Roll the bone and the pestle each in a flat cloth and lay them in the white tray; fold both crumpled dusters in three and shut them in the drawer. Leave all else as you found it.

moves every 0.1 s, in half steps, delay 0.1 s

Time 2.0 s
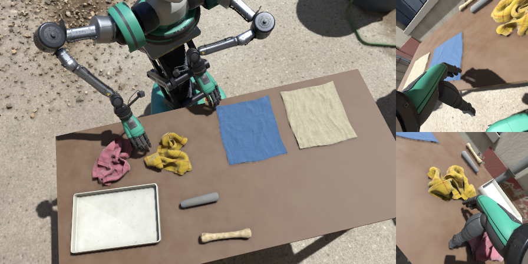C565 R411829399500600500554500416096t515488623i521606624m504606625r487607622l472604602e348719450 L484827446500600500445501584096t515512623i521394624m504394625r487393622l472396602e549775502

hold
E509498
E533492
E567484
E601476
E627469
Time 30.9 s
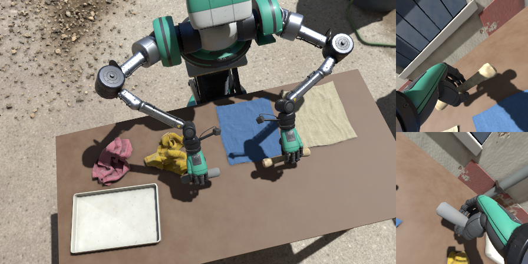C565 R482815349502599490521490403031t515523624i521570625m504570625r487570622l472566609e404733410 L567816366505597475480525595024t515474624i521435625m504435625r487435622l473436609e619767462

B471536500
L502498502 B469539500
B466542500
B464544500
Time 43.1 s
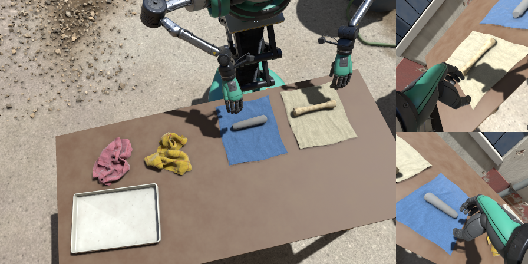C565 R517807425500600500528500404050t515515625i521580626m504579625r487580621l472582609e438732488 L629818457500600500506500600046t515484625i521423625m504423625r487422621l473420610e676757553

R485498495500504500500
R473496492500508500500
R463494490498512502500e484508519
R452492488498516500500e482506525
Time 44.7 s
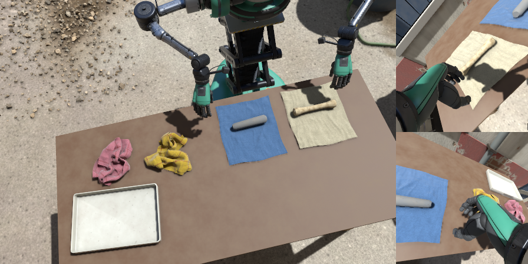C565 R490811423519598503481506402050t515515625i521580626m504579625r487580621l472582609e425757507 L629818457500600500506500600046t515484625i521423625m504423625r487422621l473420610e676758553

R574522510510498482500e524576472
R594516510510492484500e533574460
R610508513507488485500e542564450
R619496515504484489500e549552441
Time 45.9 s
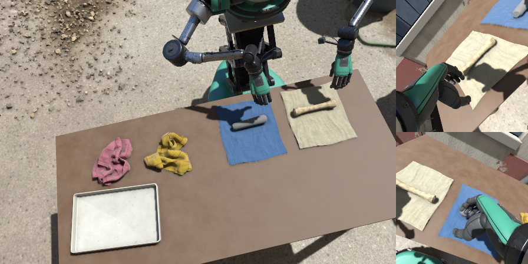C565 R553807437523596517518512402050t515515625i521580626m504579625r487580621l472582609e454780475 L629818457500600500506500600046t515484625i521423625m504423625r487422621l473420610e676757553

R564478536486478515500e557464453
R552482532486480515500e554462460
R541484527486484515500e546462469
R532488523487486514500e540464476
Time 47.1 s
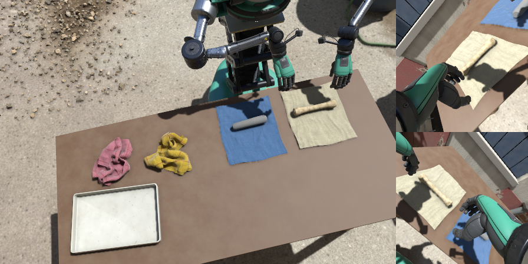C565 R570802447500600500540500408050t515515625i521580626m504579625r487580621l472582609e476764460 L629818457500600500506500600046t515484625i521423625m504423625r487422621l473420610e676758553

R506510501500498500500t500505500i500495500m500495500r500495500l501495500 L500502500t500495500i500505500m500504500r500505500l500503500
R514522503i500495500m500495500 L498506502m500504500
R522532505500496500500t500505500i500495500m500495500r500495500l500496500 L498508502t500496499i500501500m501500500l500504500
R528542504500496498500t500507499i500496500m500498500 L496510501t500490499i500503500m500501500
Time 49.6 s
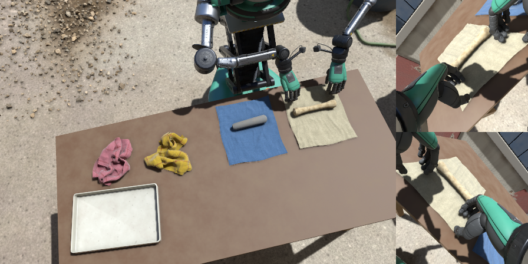C565 R582832450500600500545500411035t515522625i521572626m504572625r487573621l473575609e486779461 L628832457500600500506500600036t515479624i521428625m504427625r487427621l472425609e675761550

hold
hold
L498500500
R500502500 L498502500
R500504500 L500504500
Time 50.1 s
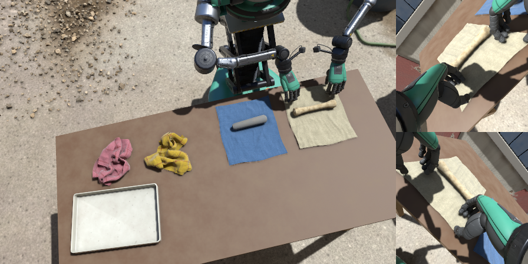C565 R582832450500600500545500411035t515522625i521572626m504572625r487573621l473575609e485779462 L627832457500600500506500600036t515479624i521428625m504427625r487427621l472425609e675762550

R500506500 L500506500
R500506500 L500506500
R500506500 L500506502
R500506502 L500504502
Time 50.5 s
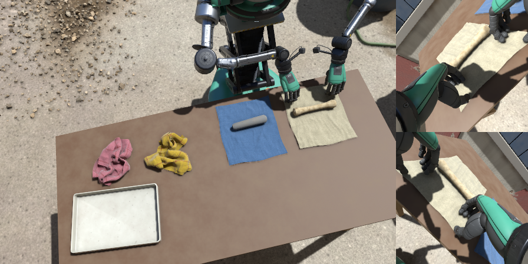C565 R582834450500600500545500411035t515522625i521572626m504572625r487573621l473575609e486779462 L628834457500600500506500600036t515479624i521428625m504427625r487427621l472425609e675762549

R500506502 L500504500
R500506500 L500506500
R500506500 L500506500
R500506500 L500508502
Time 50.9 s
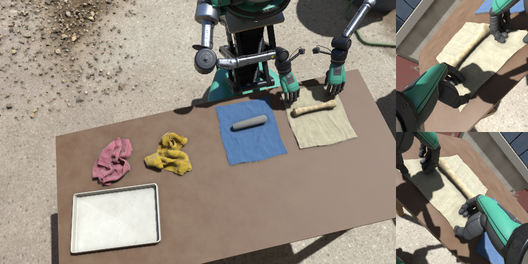C565 R582835450500600500545500411035t515522625i521572626m504572625r487573621l473575609e486780462 L628834457500600500506500600036t515479624i521428625m504428625r487427621l472425610e675762549

R500506500
L500506502t501499501m500500501
Rt501500500 Lt501497500i500501500r500505500l500504500
Lt501493499i500503500m500501500r500506500l500505500
Lm500502500r500506500l500505500
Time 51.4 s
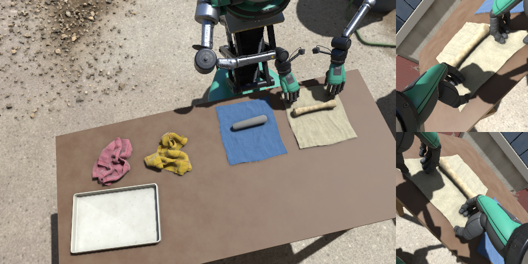C565 R582835450500600500545500411035t514522624i521572626m504572625r487573621l473575609e486780462 L627834457500600500506500600036t514479624i521428625m504428625r487428621l472426610e675762549

Lt501497500
R500504500 Ll500502500
Lt500501501r500502500l500502500
R500504498t501505500i500494500m500495500r500495500l500495500 L502506502t500495499i500505499m500503499
R501504496 L500506500t501485496i500510498m500506499l500502500
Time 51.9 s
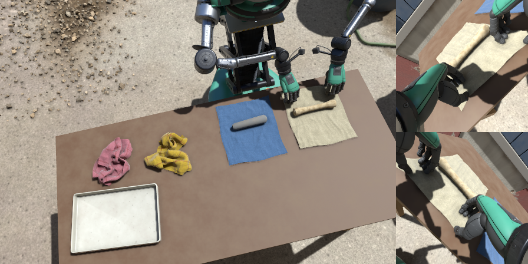C565 R582835450500600500545500411036t515521624i521572626m504572625r487573621l473575609e486780462 L627834457500600499506501600028t515473624i521430625m504430625r487434621l472432610e675762549

Ri500494500m500495500r500495500l500495500 L500506498t503475491i500515496m500508498r500501500
R501506494t500505500i500494500m500495500r500495500l500495500 L501504496t502478491i500513496m500507498r500502500l500502500
Rt500505500i500494500m500495500r500495500l500495500 L501504496t501486495i499509498m500506499r500503500l500503500
R501506496t500506500i500493500m500495500r500495500l500495500 L501502496i499508498r500504500l500504500
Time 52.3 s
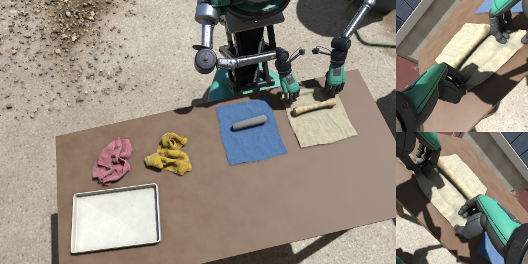C565 R582835450500600500545500411026t515524625i521566626m504566625r487567622l472569609e486780462 L627835456500600500506500600000t517454618i521441622m504438623r487436621l472434610e675763549

R501504496t500507500i500493500m500495500r500495500l500495500 L501504494t501490497i499509498m500504500
R501506494t500507500i500492500m500495500r500495500l500495500 Lt501489496i500511497m500504500r500504500l500504500
R501506494t500507500i500492499m500494500r500495500l500495500 L501506494t501488495r500504500
R501506496t500507500i500491499m500494500r500495500l500495500 L501506494t501487494i500512496m500504499r500504500l500504500
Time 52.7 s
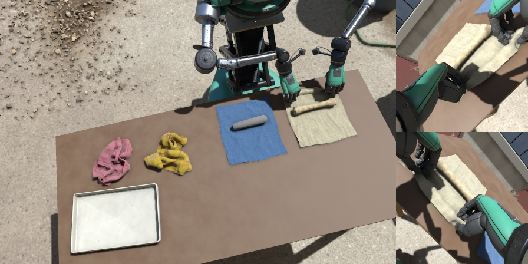C565 R583835449500600500545499411013t515531625i521559627m504559626r487560622l472562609e486780462 L627835456500600499506501600000t517454619i520442624m504442623r487440621l472438610e675763548

R501506496t500507500i500492499m500494500r500495500l500495500 L501506494t501486494i499513496
R501506494t501508499i500493498m500494499r500495500l500495500 L501506494m500503499r500502500
R502506492t500509499m500494500r500495500l500494500 L501504494t501485493m500503499l500502500
R502506492t500510499m500494500r500495500l500494500 L501506494t502484493i499514495m500504499r500502500
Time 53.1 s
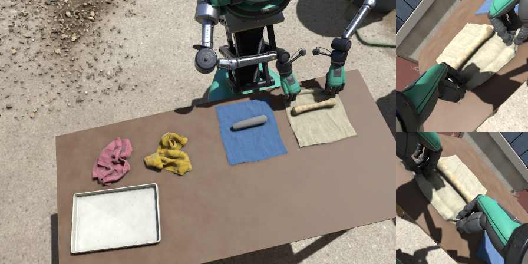C565 R583835448500600500545500411000t515536626i521550625m504552626r487554622l472556609e486780462 L627834455500600499506501600000t517454620i521442624m504445623r487444621l472442610e675763547

R501504494t500509499i500498500m500498500r500495500l501495500 L501506494l500502500
R501506496t501518494i499493497m500496497
Rt503529488i498486494m501493495 Lt502483492i500516494m501504499r500502500l501502500
Rt504537483i497482492m501490495 L502504500
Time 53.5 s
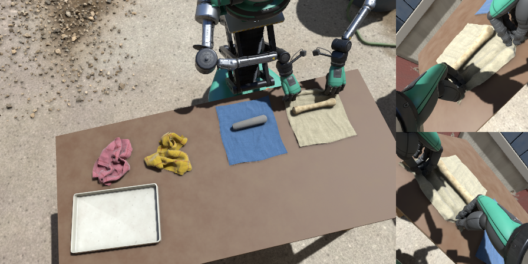C565 R583835448500600500545500411000t515538626i522550625m504550626r487548622l472549609e487780462 L627834454500600499506501600000t516454620i520442625m504446623r487446621l472444610e675764547

hold
Rm501492496 L500506500t502482491m500505498
Li499517494
R500504500 L500506500
Lr500501500l500501500
Lt502481491
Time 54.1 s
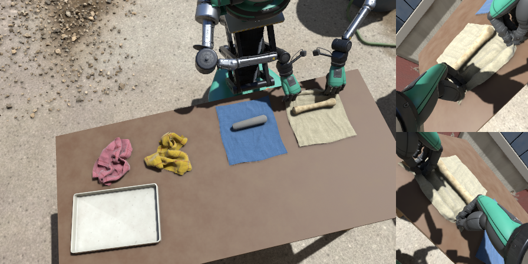C565 R583835447500600500545500411000t515539626i522549625m504547625r487547622l473549609e487780462 L627834454500600499506501600000t517454621i520442625m504447624r487448621l473446610e675763547

Li499517493m500505498
Lr500501500
R500500498 L502504498
R501496496 L503500497t502480490l500501500
R502488492 L503492495
R502480490 L502484492
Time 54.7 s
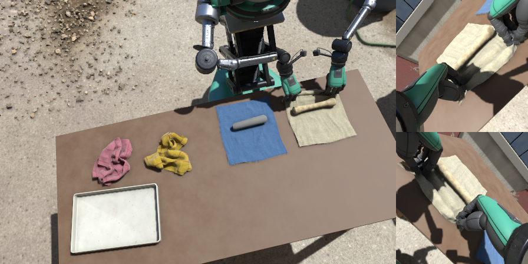C565 R583835447500600500545500411000t515539626i522549625m504547625r487547622l473549609e487780462 L627834454500600500506500600000t516454621i519442626m504447624r487449621l473447610e675764547

R501472488 L502474490
R501468484 L503470488500502498500i501518493
R502468482502502500500 L503468484502502498500
R505470478 L504472480
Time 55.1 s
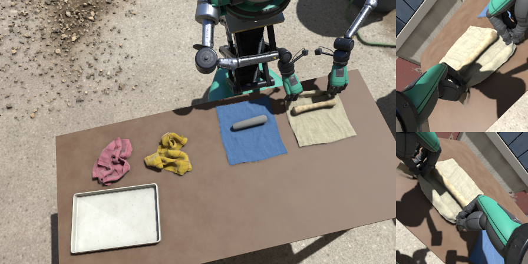C565 R584829444500600500545500411000t515539626i522549625m504547625r487547622l473549609e487778461 L628829452500600500507500600000t517454621i521442626m504447624r487449621l473448610e675763546

R505476477504500501500 L505474477504500501500
R504476472 L505478475r500501500
R504480470504500501500 L506480473504500499500
R505480468503500503500e510482494 L506482473504500499500
